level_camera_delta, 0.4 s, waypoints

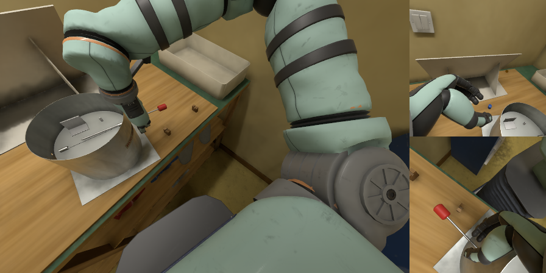R -156 323 248, -40 78 48, 49 63 -61, 23, tips 12 22 105, 18 57 105, 3 57 105. L -388 151 105, 57 66 48, 76 -20 -62, 27, tips 12 -20 105, 17 -59 105, 3 -59 105. Base. Head -32 49. Camera 434, 9 85 52, 99 -11 0

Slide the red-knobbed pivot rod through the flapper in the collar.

R530479504486491505508t500496500i500504500m500504499 L500500500500500500499t500500500i500499499m500500500 B500500500 E500500
